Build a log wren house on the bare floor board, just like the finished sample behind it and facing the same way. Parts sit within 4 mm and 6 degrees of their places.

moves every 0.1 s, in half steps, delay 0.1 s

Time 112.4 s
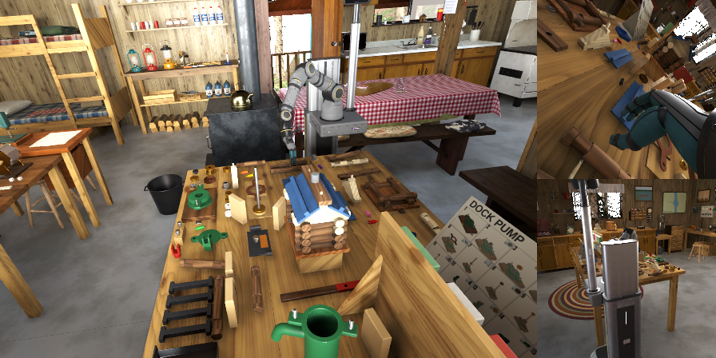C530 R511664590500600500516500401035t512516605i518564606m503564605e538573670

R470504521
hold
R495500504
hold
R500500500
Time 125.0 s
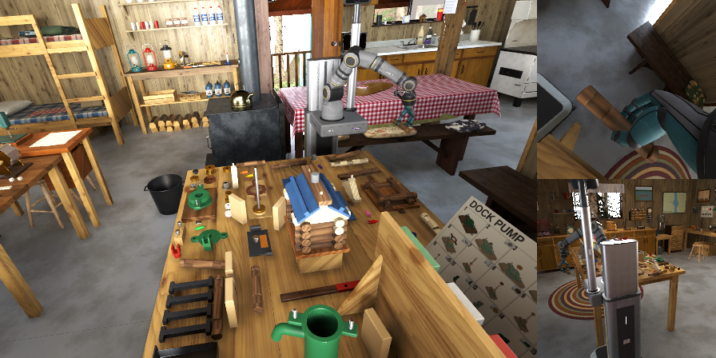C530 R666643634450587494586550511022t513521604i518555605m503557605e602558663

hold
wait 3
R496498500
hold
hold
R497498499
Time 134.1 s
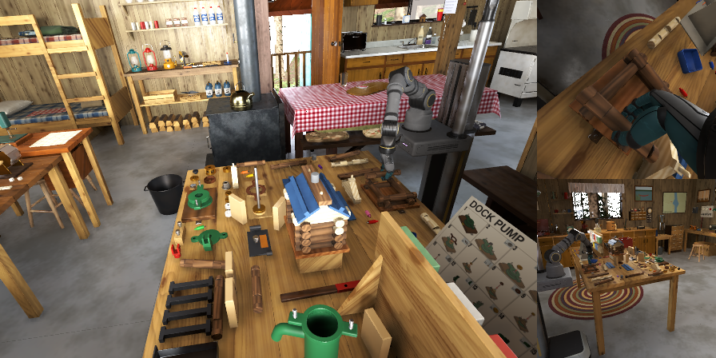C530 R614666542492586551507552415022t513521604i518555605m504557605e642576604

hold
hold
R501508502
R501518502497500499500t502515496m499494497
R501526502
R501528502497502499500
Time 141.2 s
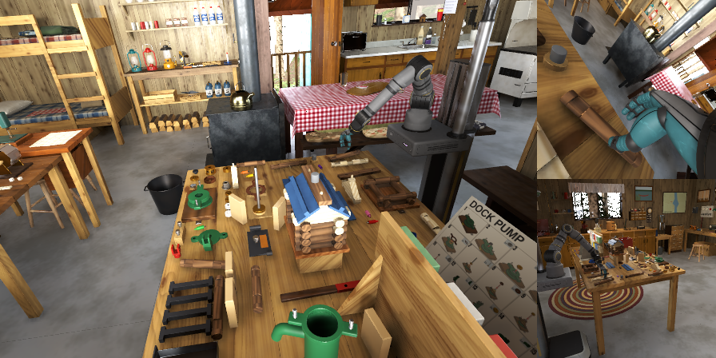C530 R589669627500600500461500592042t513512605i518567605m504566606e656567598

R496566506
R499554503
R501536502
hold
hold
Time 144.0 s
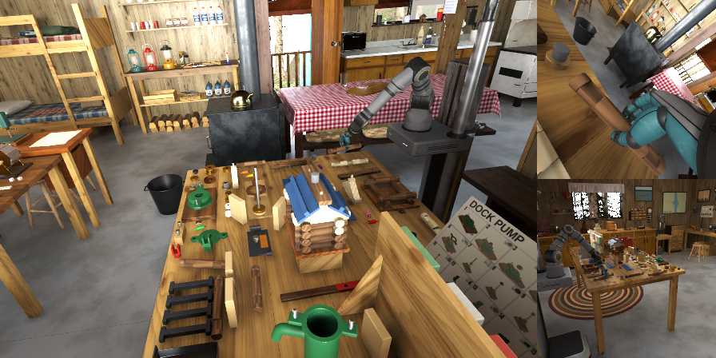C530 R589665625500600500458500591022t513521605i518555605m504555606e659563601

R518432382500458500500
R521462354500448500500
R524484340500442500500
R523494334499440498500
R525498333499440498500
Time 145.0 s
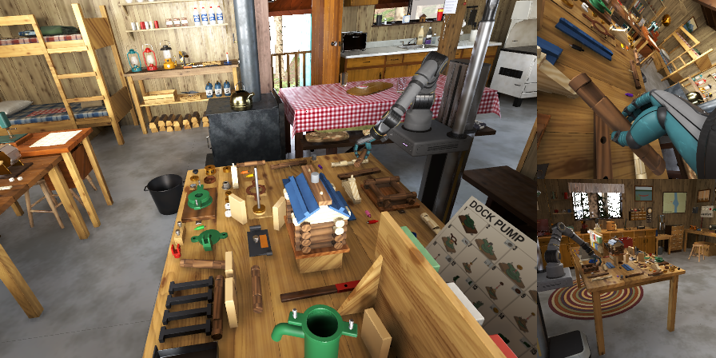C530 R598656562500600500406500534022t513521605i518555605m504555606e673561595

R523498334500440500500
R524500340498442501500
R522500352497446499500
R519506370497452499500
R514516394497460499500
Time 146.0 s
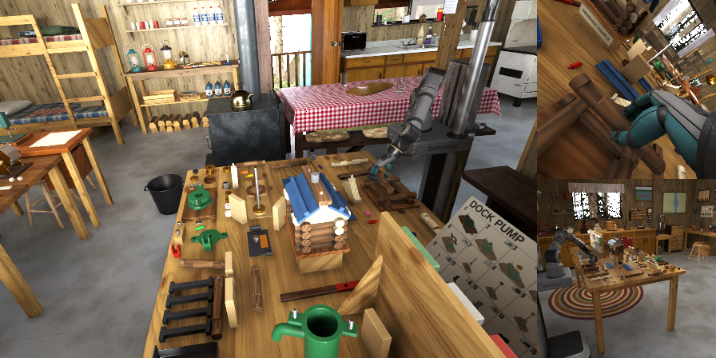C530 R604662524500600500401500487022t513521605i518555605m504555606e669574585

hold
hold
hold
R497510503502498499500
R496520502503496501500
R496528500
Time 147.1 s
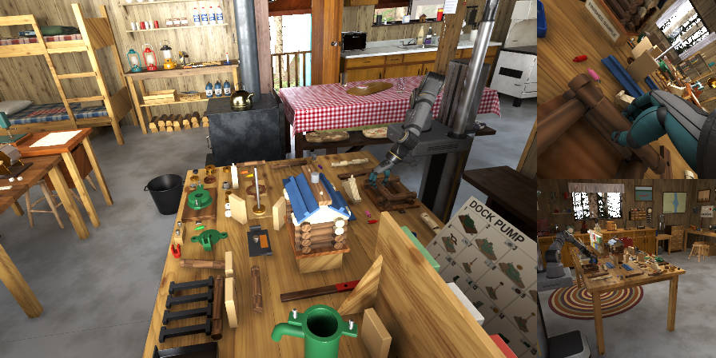C530 R603669524500600502401500484022t513520605i518555605m504555606e668579582

R499512503
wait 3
Rt500508498i500496499m500496499
Rt501500500i500499500m500499500
Rt500499500i500501500m500501500
Rt500499500i500502500m500502500
Rt500498500i500502500m500503500
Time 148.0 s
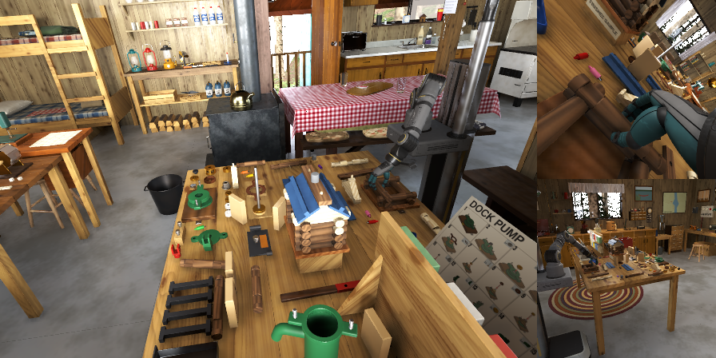C530 R603670524500600502401500484025t513519605i518557605m503557606e668580582

Rt500497500i500503500m500503500
Rt500492500i500508500m500510499
Rt500494500i500508500
hold
Rt500499500i500503500m500502500
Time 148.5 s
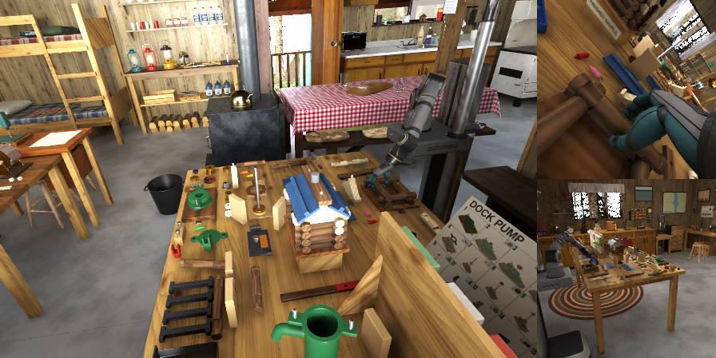C530 R603670524500600502401500484041t513512605i518565605m503567605e668580582

hold
hold
R499488503
R499468503
R504442509
R512420519
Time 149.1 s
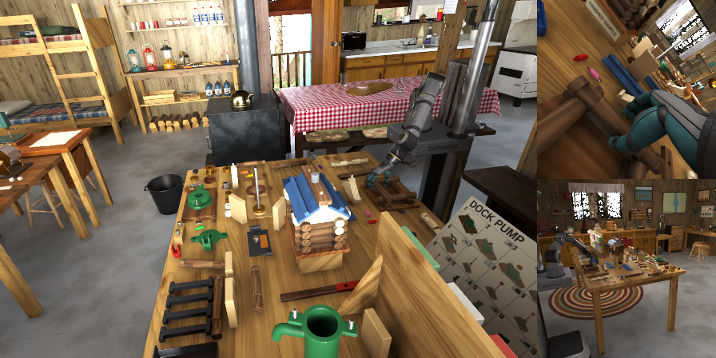C530 R603665524500600502401500484042t513512605i518566605m503567605e669577583

R523406534
R534402549
R540408559
R540420559
R532442550502500499500
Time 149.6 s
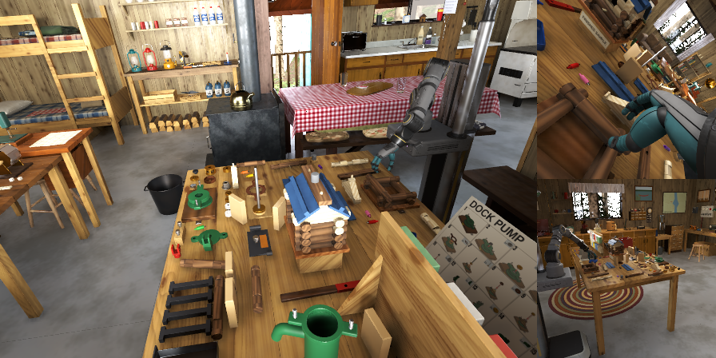C530 R610648533499600501401499484042t513512605i518566605m503567605e675562593

R520466531
hold
hold
hold
hold
B497497500
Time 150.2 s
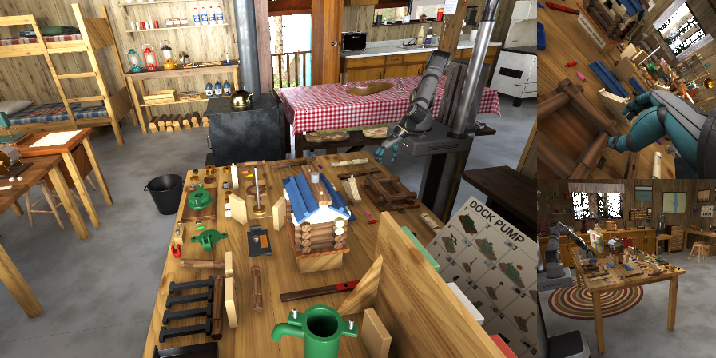C530 R612645536500600502401500484042t513512605i518566605m503567605e677558597

B487490500
B474480500
B464471500
B460467500
B462469500
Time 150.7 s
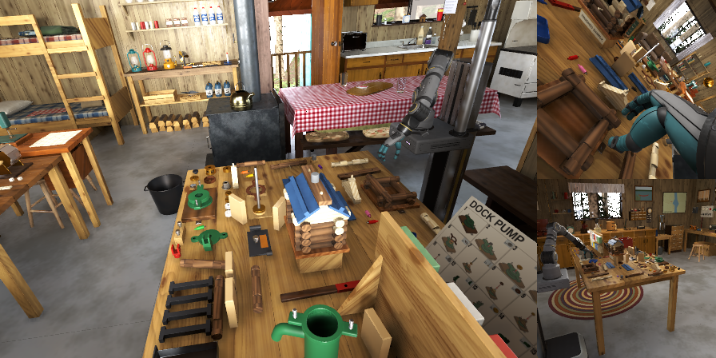C530 R623645548500600502401500484042t513512605i518566605m503567605e688558610

B470476500
B482486500
B494494502
B500496507
B501492514
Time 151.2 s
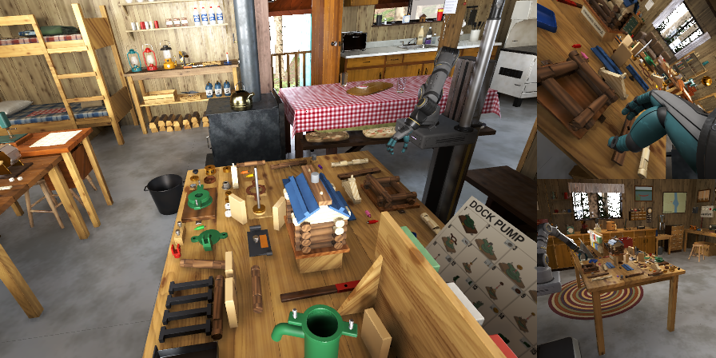C530 R631645556500600502401500484042t513512605i518566605m503567605e696559618

B501487521
B501482528
B501478535
B501474541
B501470548
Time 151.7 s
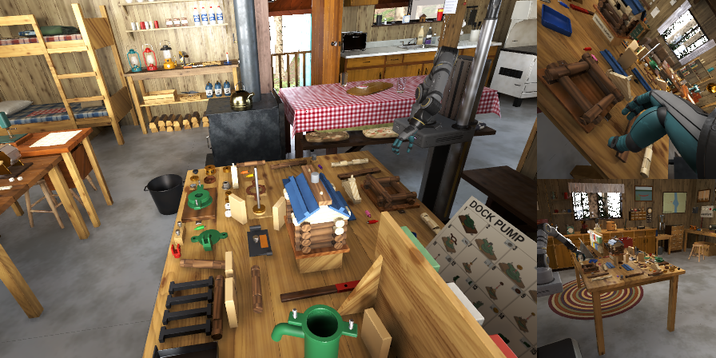C530 R639645556499600502403500475042t513512605i518566605m503567605e698558625

B501466554
B502462560
B502459565
B503456570
B503453574
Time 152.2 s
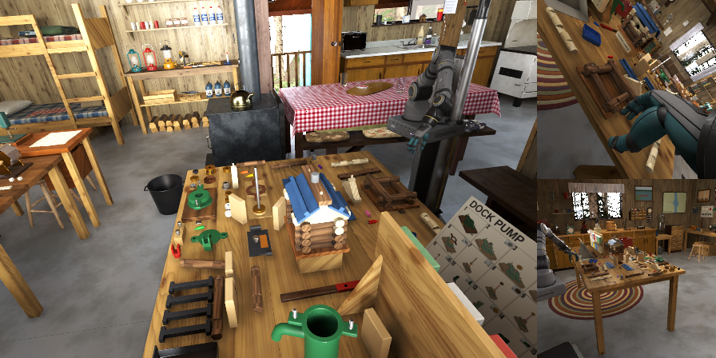C530 R658645559499600502410500455042t513512605i518566605m503567605e702558640

B504450578
B504448582
B504447585
B504445587
B504444588
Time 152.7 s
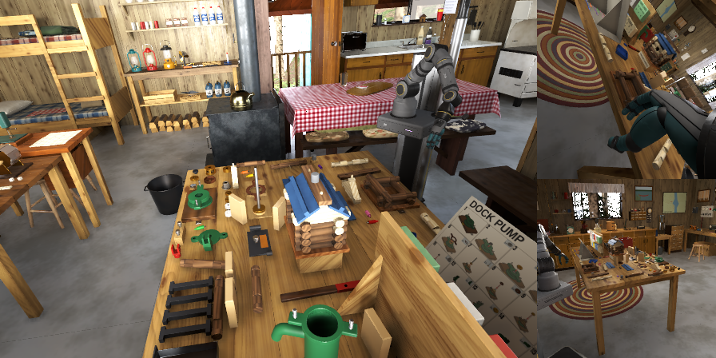C530 R684645572498600501429500430042t513512605i518566605m503567605e701558661

B505443589
B505443590
B505443590
B504444590
B504445589
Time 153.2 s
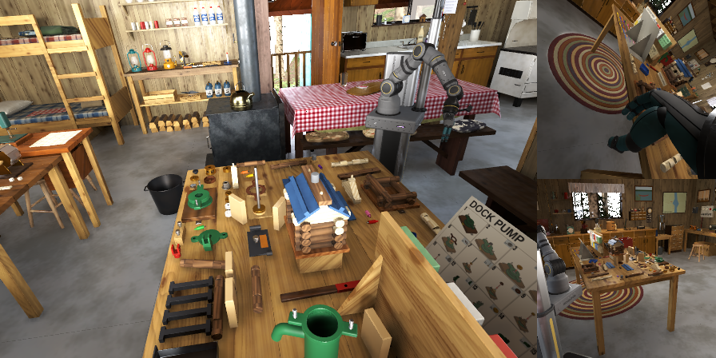C530 R703645591498600501452500412042t513512605i518566605m503567605e693559682

B504446587
B504447584
B504448581
B504450577
B503453574
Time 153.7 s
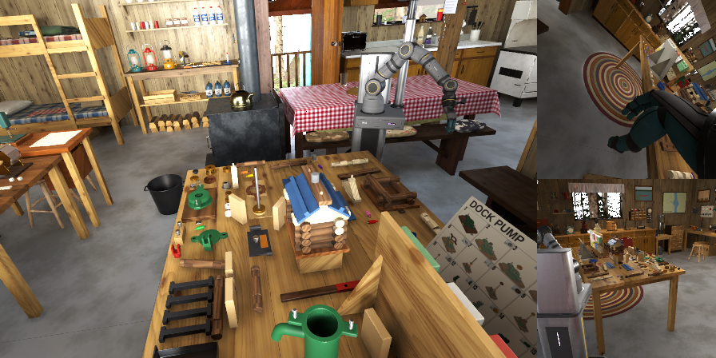C530 R717645617498600500483500401042t513512605i518566605m503567605e680559699

B503457569
B503460565
B502463559
B501466553
B501470547
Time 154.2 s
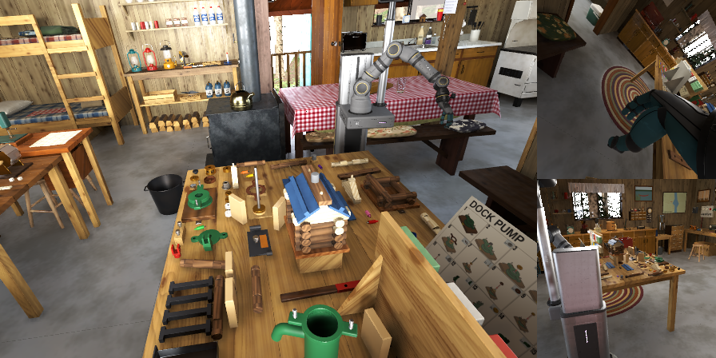C530 R722645636498600500503500400042t513512605i518566605m503567605e668559708

B501474541
B501478534
B501483527
B500487521
B500492514
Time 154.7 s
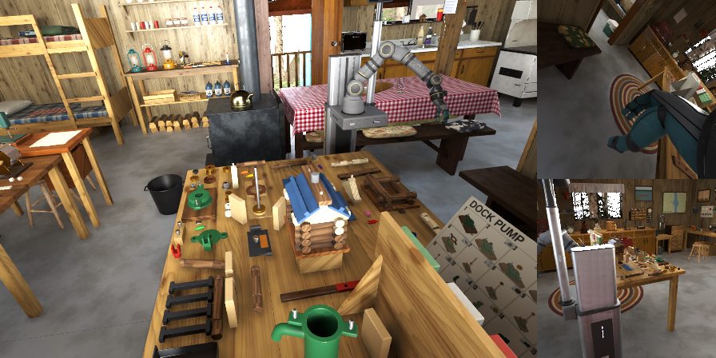C530 R722645647498600500516500401042t513512605i518566605m503567605e660559712

hold
hold
hold
hold
hold
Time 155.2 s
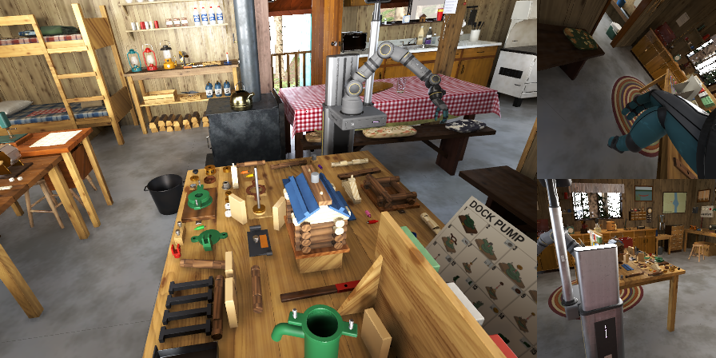C530 R723645649498600500518500402042t513512605i518566605m503567605e660559713

B501497500
B504489499
B509476499
B514462498
B518451497
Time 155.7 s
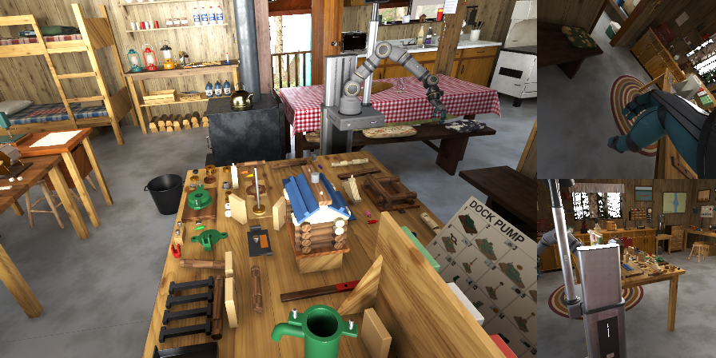C530 R715645644498600499517500402042t513512605i518566605m503567605e651558708

B520443496
B521440496
B521440497
B520444497
B518451497
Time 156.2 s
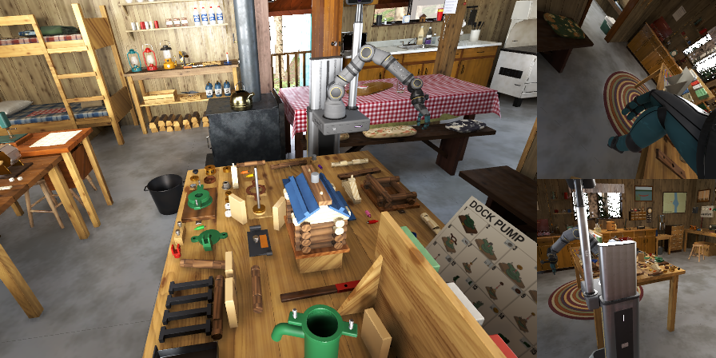C530 R685645628498600500516500401042t513512605i518566605m503567605e624558693

B514462497
B509475498
B504488500
hold
hold
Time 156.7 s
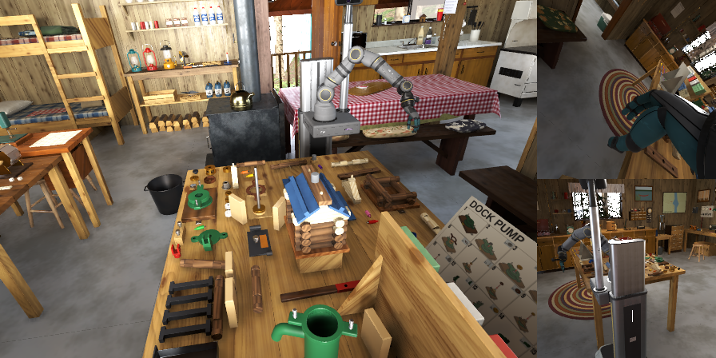C530 R674645622498600500516500401042t513512605i518566605m503567605e613559687

hold
hold
R477502497500512500500
R455504495500524500500
R426508494500540500500
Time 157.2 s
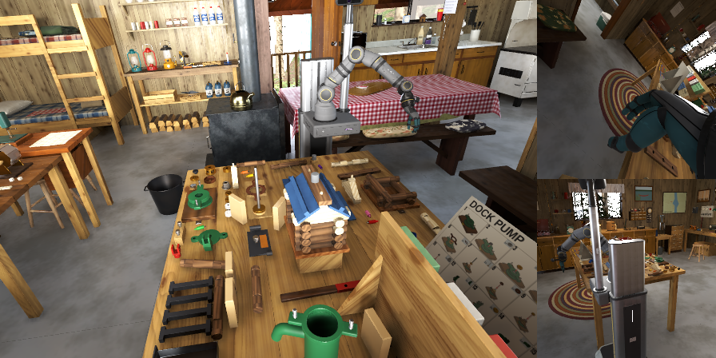C530 R671645622498600500509500400042t513512605i518566605m503567605e612558688

R406510492500552500500
R383514491500564500500
R365516488500574500500
R351518487500582500500
R345518487500588500500
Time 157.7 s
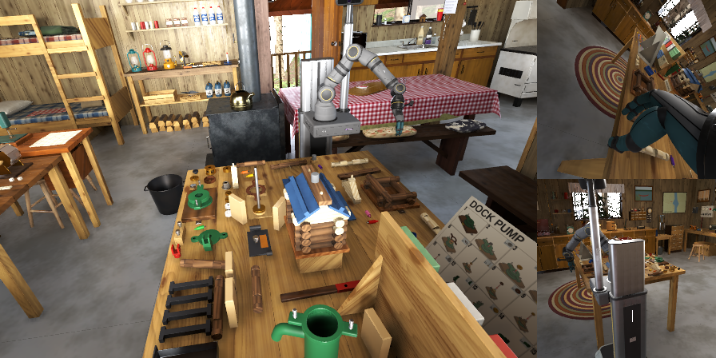C530 R647648620499600501464500407042t513512605i518566605m503567605e609555690

R340520487500590500500
R339520488500590500500
R338520486500590500500
R339520488503590501500
R339520488503590501500
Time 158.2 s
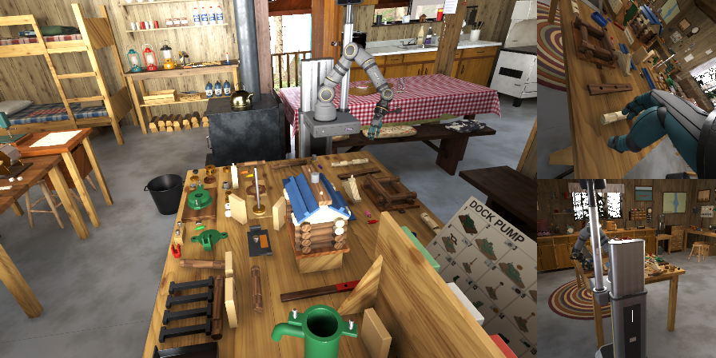C530 R616652618500600501417501444042t513512605i518566605m503567605e607554687

R339520488501590502500
R339520488500590500500
R339520488500590500500
R339520488500590500500
R339520488501588502500
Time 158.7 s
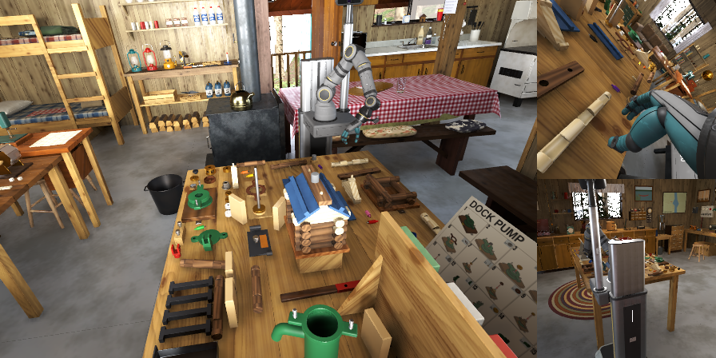C530 R585656616501600501400501503042t513512605i518566605m503567605e606557677

R340520487501588502500
R340520487501588502500
R340520487500588500500
R340520487498588501500
R339520488498588501500
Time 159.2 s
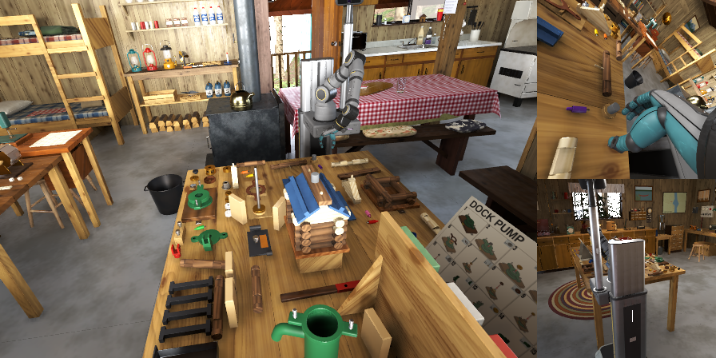C530 R557660613501600501416500554042t513512605i518566605m503567605e602565659

R341520489498588501500
R348518490500584500500
R359518490500578500500
R380516492500568500500
R397514493500556500500
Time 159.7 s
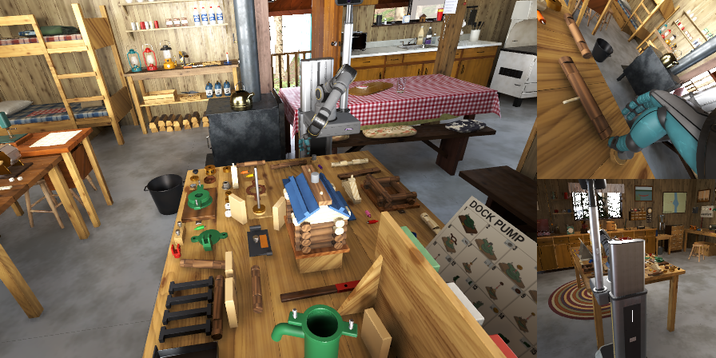C530 R526664611501600501462500592042t513512605i518566605m503567605e584578641

R420510495498544501500
R440506497498532501500
R462504498498520501500
hold
hold
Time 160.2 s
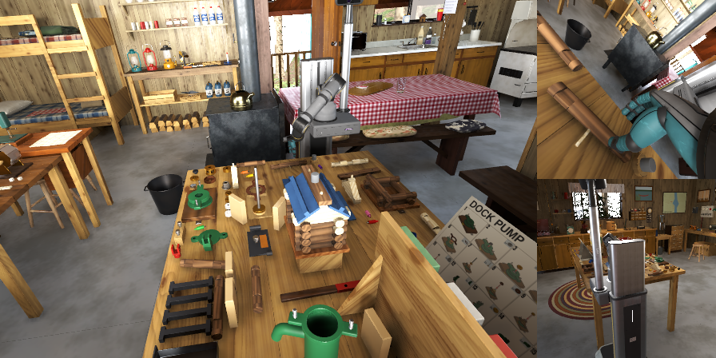C530 R516665611501600500479500598042t513512605i518566605m503567605e573585637

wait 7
R500500500
hold
hold
R503520501501500502500
R503540503
R503560503
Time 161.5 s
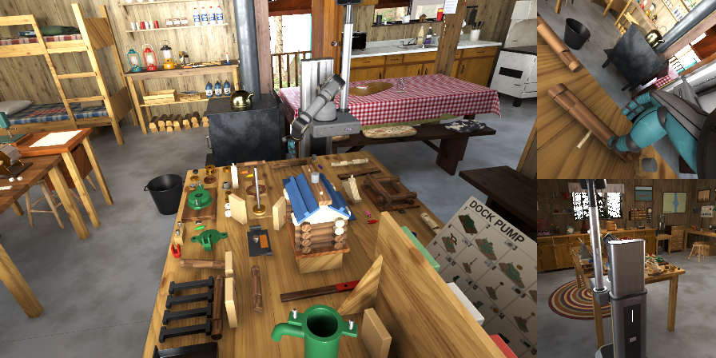C530 R516667611500600500479500598042t513512605i518566605m503567605e573586636

R503568501
R503564501
R500554500
R500536500
hold
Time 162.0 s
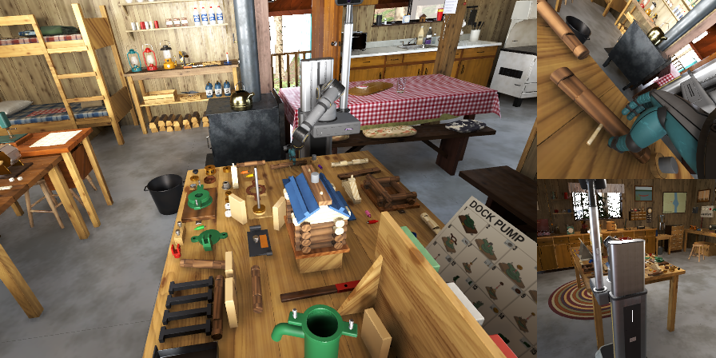C530 R517679611500600500479500598042t513512605i518566605m503567605e572593634

hold
hold
hold
Rt500504500i500497500m500497500
Rt500506500i500495500m500495500
Rt500506500m500495500
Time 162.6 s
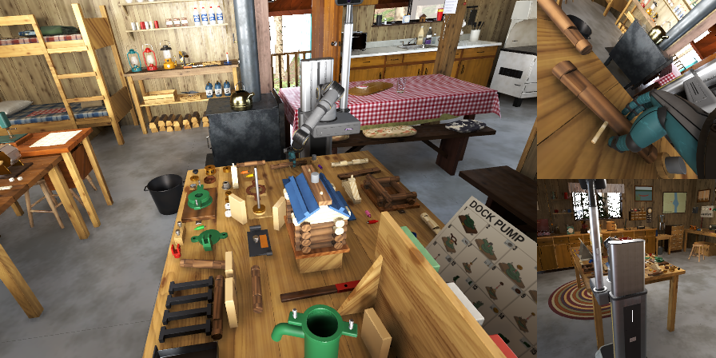C530 R517680611500600500479500598037t513514605i518564605m503564605e572593634

Rt500505500i500495500m500495500
Rt500505500i500495500m500495500
Rt500505500i500495500m500495500
Rt500505500i500495500m500494500
Rt500500499i500495500m500494500
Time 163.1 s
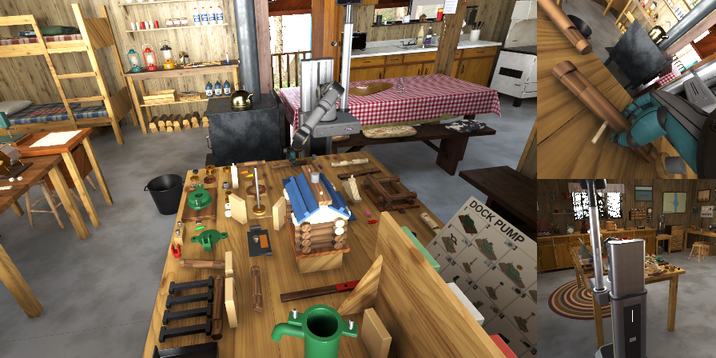C530 R517680611500600500479500598025t513520605i518558605m503558606e572593634

Rt500507498i500496499m500498499
Rt501515496i500493498m500497498
R500496500t502522493i499491496m500496497
R500476500t502520494i499490497
R500452500i499488496m500493497
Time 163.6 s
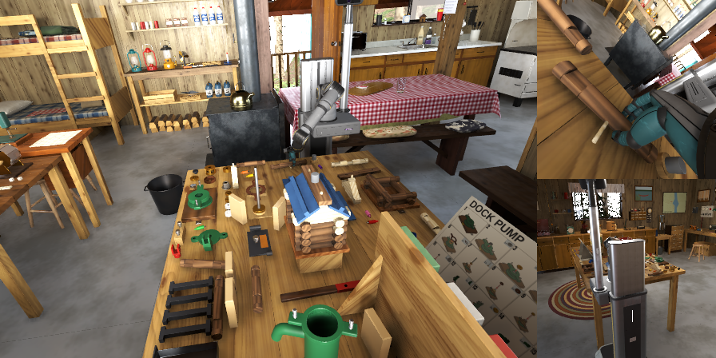C530 R517679611500600500479500598022t513523604i517557605m503557605e572593634

R500424500
R500402500
R503378501502498499500
R512362502502494499500
R539358505502478499500
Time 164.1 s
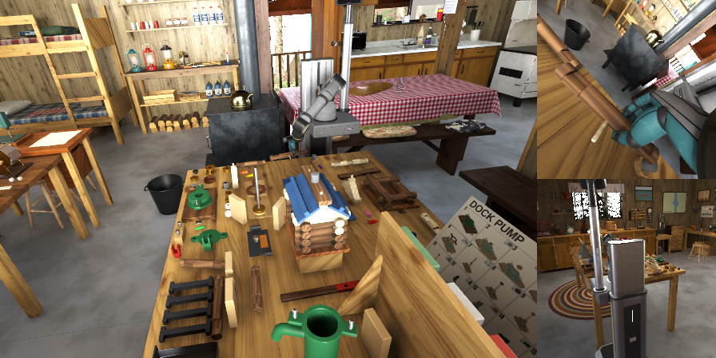C530 R518657611500600500477500597022t513522604i517557605m503557605e575582638

R574372510500460500500
R610408514500440500500
R636446519500426500500
R650476517503418501500
R657492516503414501500
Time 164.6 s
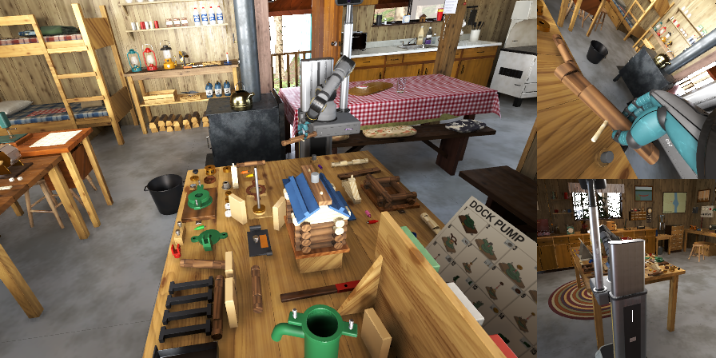C530 R540642614500600500439500579022t513522604i517557605m503557605e591563655

R660498513502414499500
R661500512502414499500
R663500510502414499500
R663500510502414499500
R663500510502414499500t500518495
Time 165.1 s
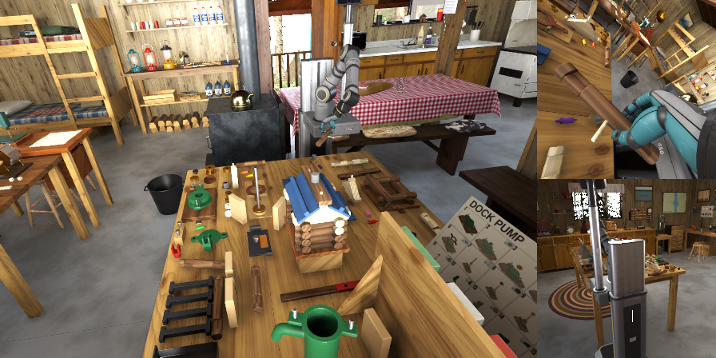C530 R572642615499600500405499532022t513522604i517557605m503557605e598554674

R661500512501414497500
R661500517499414498500
R660500519499414498500
R660500524500414500500
R656498525502414499500
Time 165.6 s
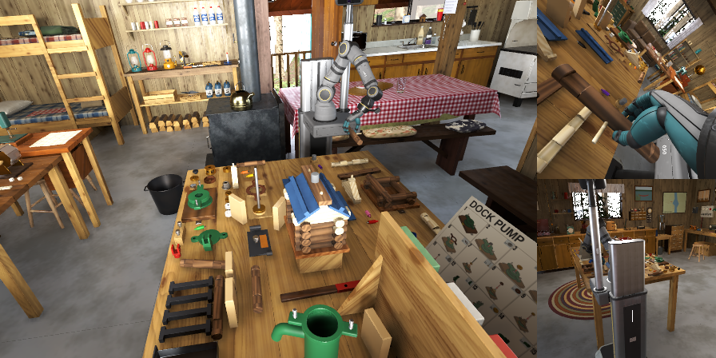C530 R601643618499600500402499479022t512522604i517556605m503557605e599551685

R654498526502414499500
R651498528501414497500
R649498528499414498500
R647500529499414498500
R646500527499414498500
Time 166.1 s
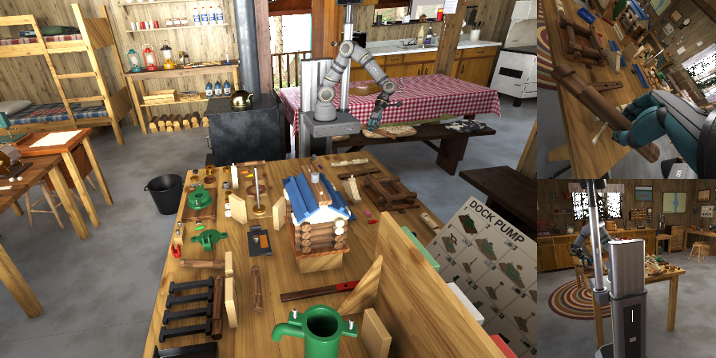C530 R631642624499600500430500428022t512522604i517556605m503557605e602551690

R648500527501414497500
R649498524501414497500
R648498522499416498500t503519494m501493498
R640498517499422498500
R625498514499428498500
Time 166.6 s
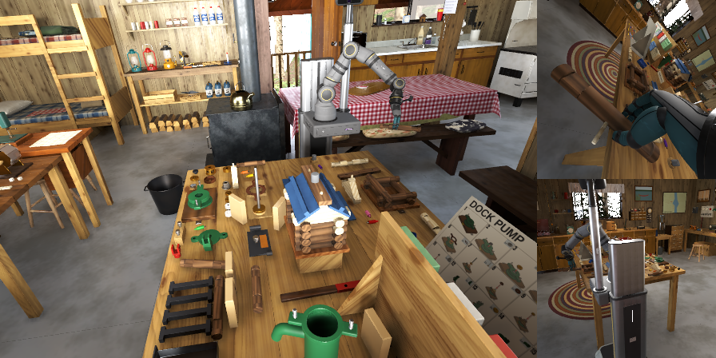C530 R663643629499600500485500401022t512522604i517556605m504557605e607554692

R607498511501438497500
R586498509501450497500
R558498504499468498500
R530500500499482498500
hold
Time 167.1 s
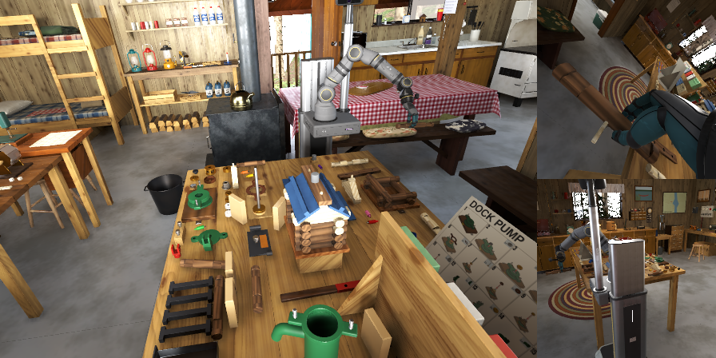C530 R677643630500600500513500401022t513522604i517556605m504557605e611557690

hold
hold
R497498499
hold
hold
R497498497
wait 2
R497498499 B499503500
B495512500
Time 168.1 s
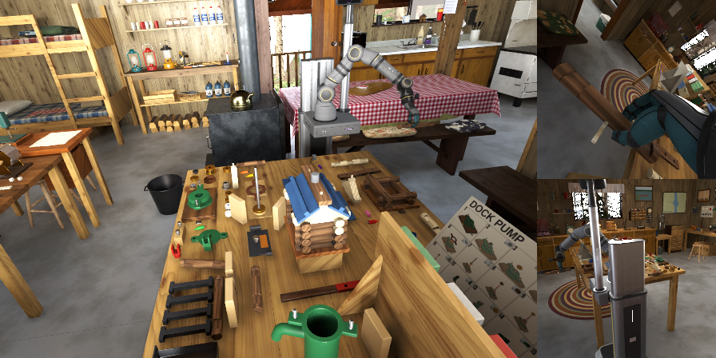C530 R677642630500600500513500401022t513522604i517556605m504557605e611557690

B489525500
B483538500
B479548500
B475555500
B474558500
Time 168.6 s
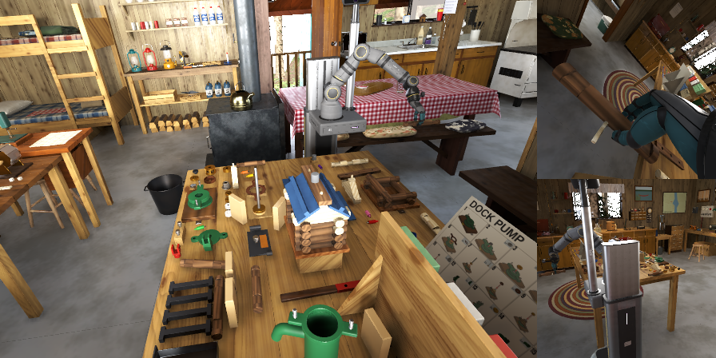C530 R693642640500600500513500401022t513522604i517556605m504557605e630557701

B474559500
B476556500
B478549500
B482539500
B488527500
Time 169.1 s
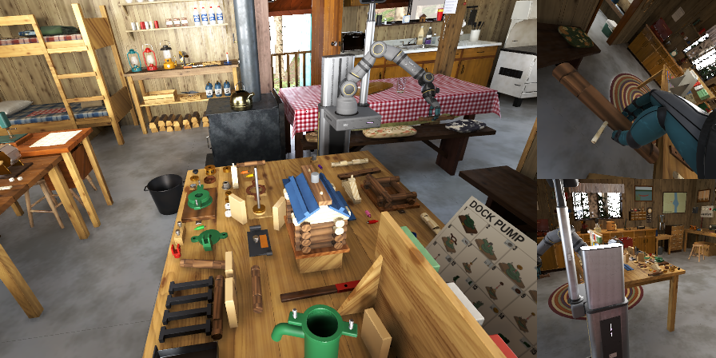C530 R721642657500600500513500401022t513522604i517556605m504557605e654557716

B494513500
B499505497
B500505492
B500510485
B500515477
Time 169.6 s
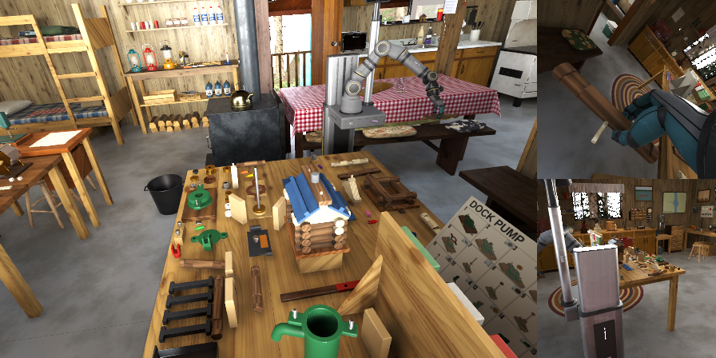C530 R723642657501600500512500401022t513522604i517556605m504557605e659557718

B501519470
B501524463
B501528456
B502533449
B502537443
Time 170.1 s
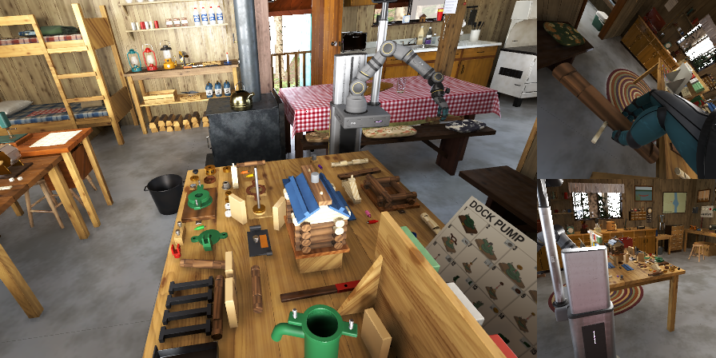C530 R724642645500600500499500400022t513522604i517556605m504557605e668557713

B502541438
B503544433
B503547428
B503549424
B504552420
